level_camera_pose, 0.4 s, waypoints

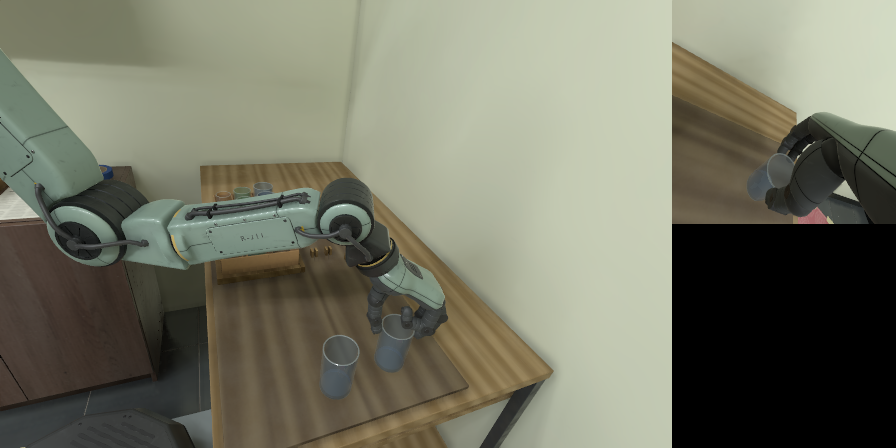R 154 428 404, 0 100 -1, 100 0 9, 53, tips 20 19 149, 31 91 150, 8 91 150, -13 48 76. Base. Camera 1331, 5 50 86, 99 -10 0
R538607351500600499600500509053t500500500i500500500m500500500r500500500 B500500500

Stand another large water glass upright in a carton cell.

R535600356500600500600500509038t501511499i500494500m500494499r500501495
